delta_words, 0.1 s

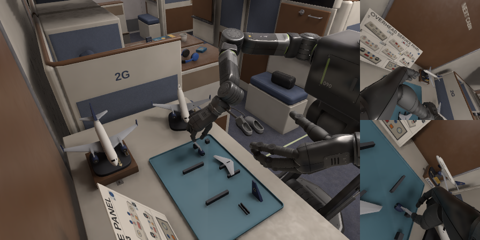R 50 617 703, -14 96 25, -89 -2 -45, 5, tips 22 31 124, 21 62 125, 6 40 64, -11 48 117, -20 38 54. L 194 328 385, -47 16 86, 80 -34 50, 96, tips 15 12 123, 21 -106 124, 4 -106 125, -13 -107 122, -28 -104 102. Base. Camera 694, -2 60 80, 100 3 0

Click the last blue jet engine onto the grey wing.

R right 4 down 9 near 6 ccw 1 close 1t500500500i500500500m500500501r500500500l500500500 L right 0 tipaway 0t500500500 B500500500
